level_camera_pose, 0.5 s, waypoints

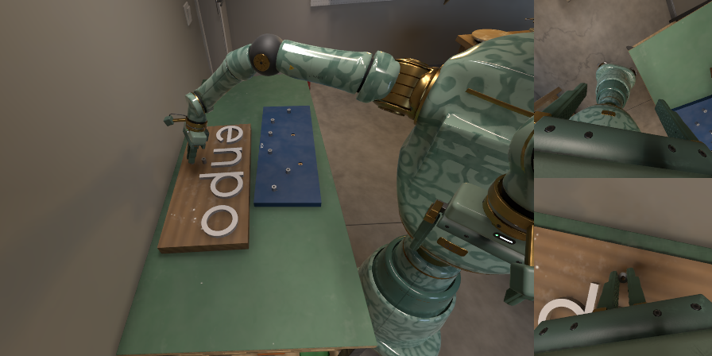R -308 610 690, -35 92 -19, -45 1 89, 14. L 251 365 161, 0 100 0, -75 0 66, 110. Base. Camera 698, -4 73 69, 100 6 0
R423653422465592481455501589014 L563591290500600500425500566110 B500500500

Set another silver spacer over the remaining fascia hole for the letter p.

R473650424470592476440501580000
